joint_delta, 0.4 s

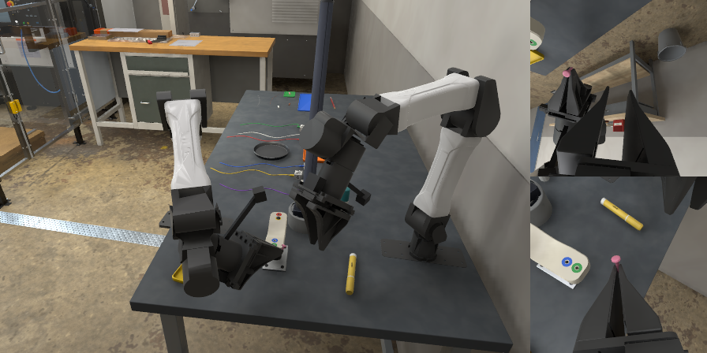R joints 24 17 106 64 39 62, 266 -36 126, -39 67 -63, 72 65 25, 3. L joints 55 -9 106 48 102 4, 276 45 173, 49 -34 -80, 70 70 13, 23. Camera 832 52 643, -84 -17 -51, -20 98 0

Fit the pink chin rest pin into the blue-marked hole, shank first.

R537545490461416557497 L585450545452519504500
